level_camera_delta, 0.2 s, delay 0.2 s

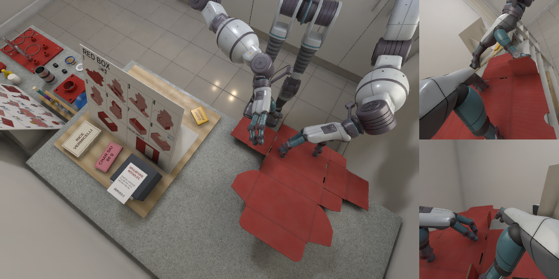R 224 735 327, 36 66 -66, -57 -40 -72, 119, tips 21 -44 130, 30 160 131, 6 160 132. L 327 753 250, -24 92 -32, 97 25 -1, 119, tips 22 13 151, 30 -130 154, 6 -131 154. Base. Camera 1620, -2 93 37, 100 2 0

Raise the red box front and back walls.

R492524497483496492500t500500500i500500500m500500500 L498507498514500490489t502496500i500500500m501505501
